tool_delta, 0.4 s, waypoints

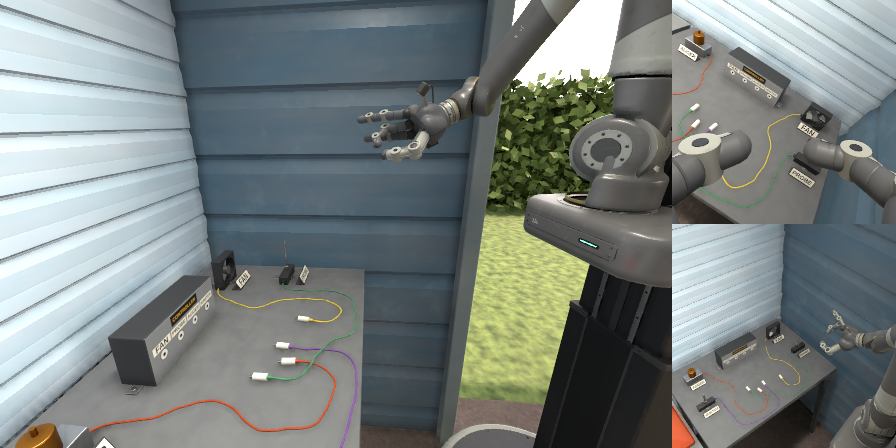R 106 60 766, -89 43 -13, -29 -33 90, 39, tips 0 -37 162, 30 124 157, 0 25 160, -30 124 157. Base. Camera 509, -1 31 95, 100 2 0

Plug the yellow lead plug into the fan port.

R436408531540475467489t500511496i500500500m500499500r500500500
